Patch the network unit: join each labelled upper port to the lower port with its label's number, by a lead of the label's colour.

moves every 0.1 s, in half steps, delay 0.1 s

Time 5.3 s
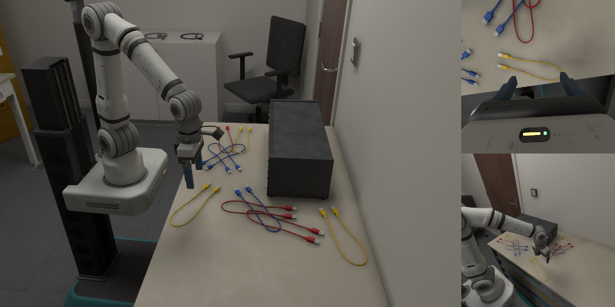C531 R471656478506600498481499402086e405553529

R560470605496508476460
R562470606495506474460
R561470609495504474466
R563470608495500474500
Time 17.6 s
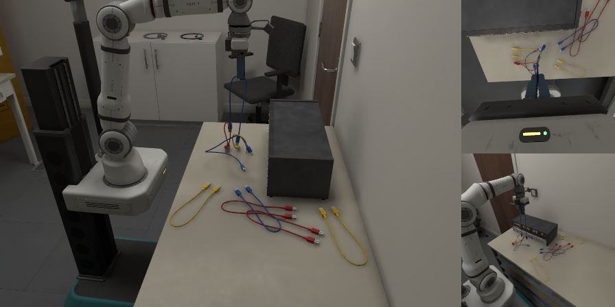C531 R506599532500600500492500400003e413554535

hold
hold
hold
hold
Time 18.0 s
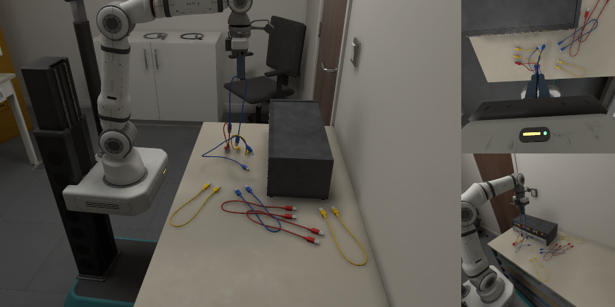C531 R506599532500600500491500400003e414554535

hold
hold
hold
hold
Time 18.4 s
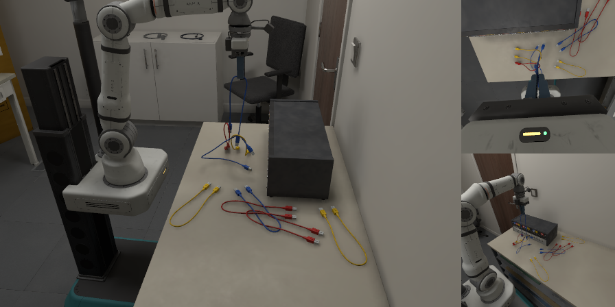C531 R506599532500600500491500400003e414554535

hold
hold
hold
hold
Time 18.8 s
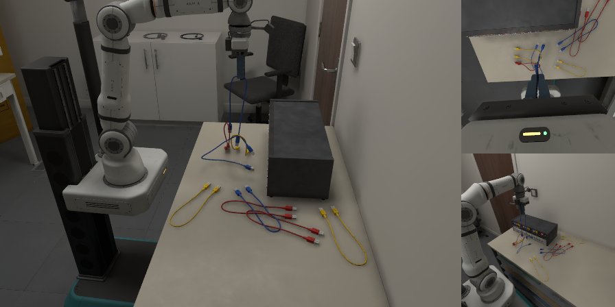C531 R506599532500600500491500400003e414554535

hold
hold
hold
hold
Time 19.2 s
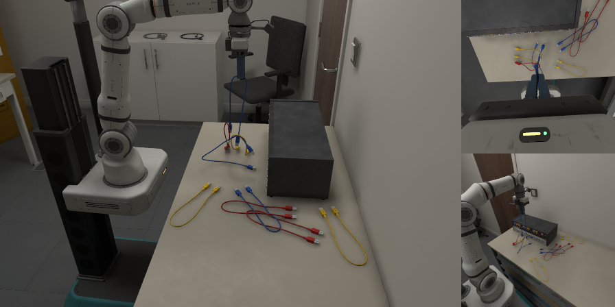C531 R506599532500600500491500400003e414554535

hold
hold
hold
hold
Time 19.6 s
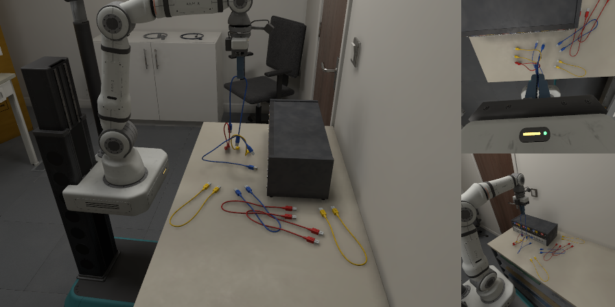C531 R506599532500600500491500400003e414554535

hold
R554500551
R601500596
R585506579
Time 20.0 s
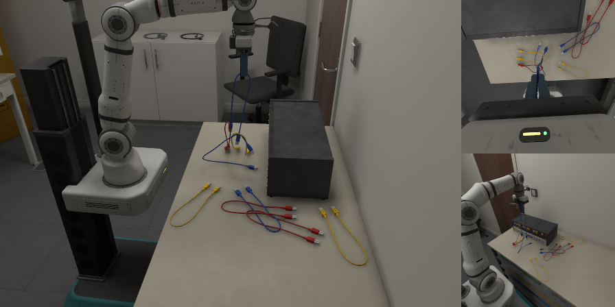C531 R513598539501600500491500400003e418554535

R526502526
R475492482
R463498468
R474502474
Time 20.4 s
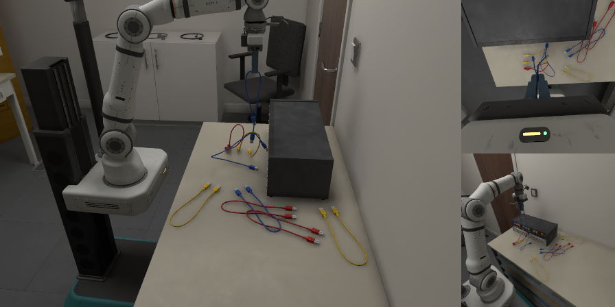C531 R517599543501600500491500400003e427557537

hold
hold
hold
hold
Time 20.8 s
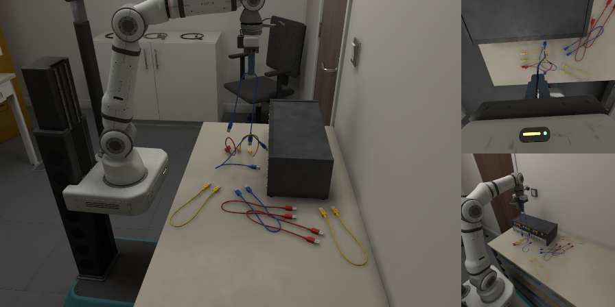C531 R515599541500600500491500400003e423556536

hold
hold
hold
hold
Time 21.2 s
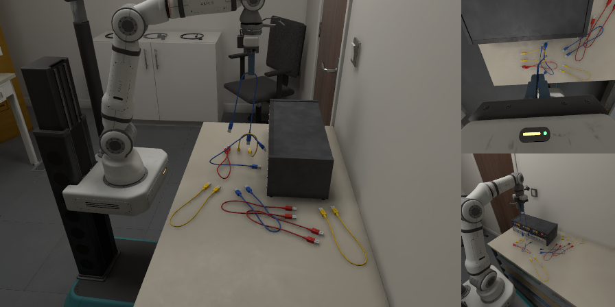C531 R515599541500600500491500400003e423556536

hold
hold
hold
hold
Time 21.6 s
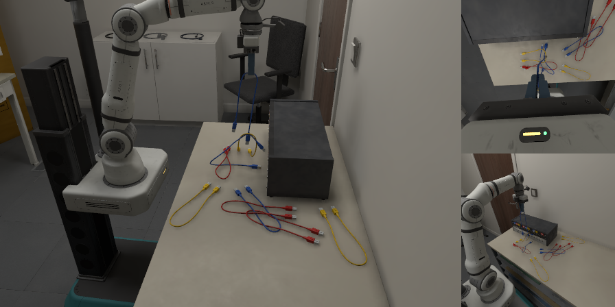C531 R515599541500600500491500400003e423556536

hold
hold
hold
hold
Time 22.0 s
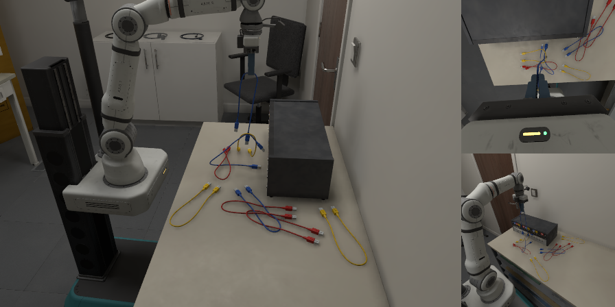C531 R515599541500600500491500400003e423556536

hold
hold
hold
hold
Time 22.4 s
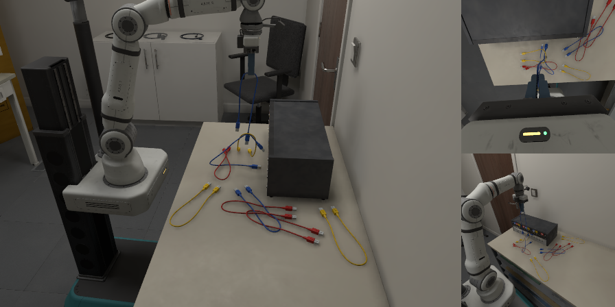C531 R515599541500600500491500400003e423556536

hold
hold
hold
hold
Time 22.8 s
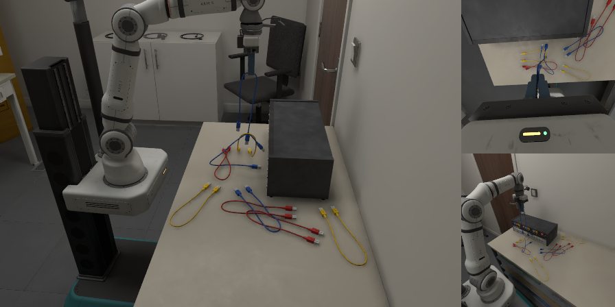C531 R515599541500600500491500400003e423556536

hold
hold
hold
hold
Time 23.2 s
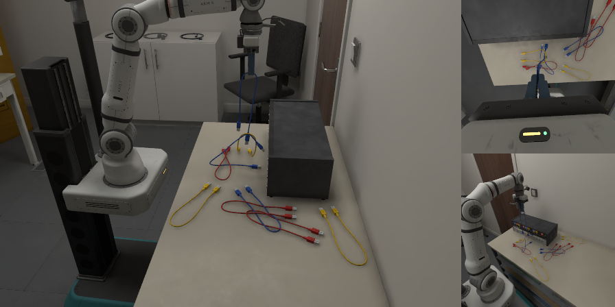C531 R515599541500600500491500400003e423556536

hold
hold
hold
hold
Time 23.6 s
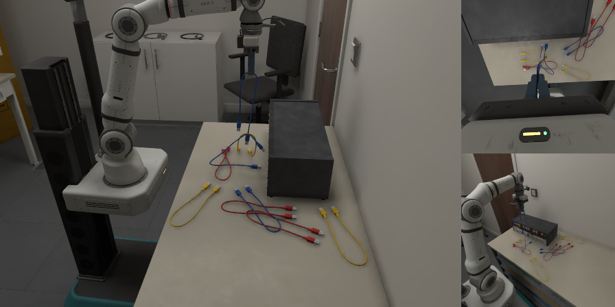C531 R515599541500600500491500400003e423556536

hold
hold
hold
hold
